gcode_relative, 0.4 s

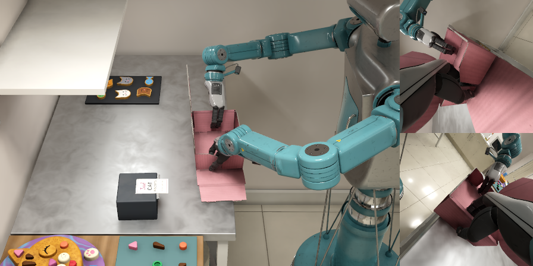R 553 -93 913, 11 1 -99, -8 100 0, 25, tips 16 29 123, 21 69 125, 4 69 125. L 561 122 899, 41 1 -91, -6 100 -2, 0, tips 15 -38 124, 20 -49 125, 5 -51 124. Base. Camera 572 1429 2015, 2 -80 -60, -100 -2 0

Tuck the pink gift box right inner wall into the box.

T1 G91 G1 X0.2 Y-3.0 Z-0.3 A0.0 B0.0 C0.0 S6.3
T1 M100 (thumb) 0.1 4.4 -0.4
T1 M100 (index) 0.1 -3.7 -0.3
T1 M100 (middle) 0.0 -2.3 0.1
